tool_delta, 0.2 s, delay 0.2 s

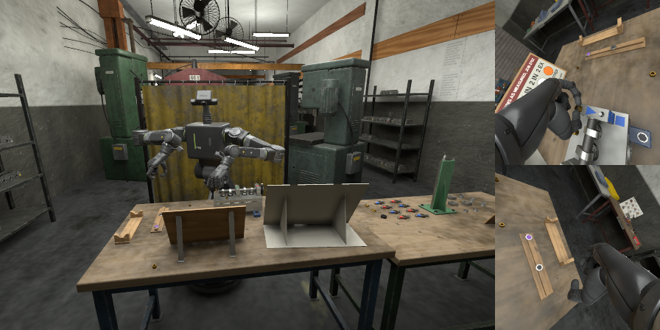R -480 387 1190, -8 99 8, -67 0 -74, 18, tips 17 24 107, 17 70 108, 6 43 74, -10 40 66, -22 39 60. L -169 448 1171, -1 100 0, 67 1 74, 0, tips 12 -35 107, 25 -56 109, 6 -45 70, -10 -41 62, -22 -40 56. Base. Camera 590, 0 26 97, 100 1 0

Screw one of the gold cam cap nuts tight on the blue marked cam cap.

R500500500500500500501t500500500i500500500m500500499r500499499l500499499 L500500501500500500503t496501500i504496499m500500500r500500499l500500500 B500500500
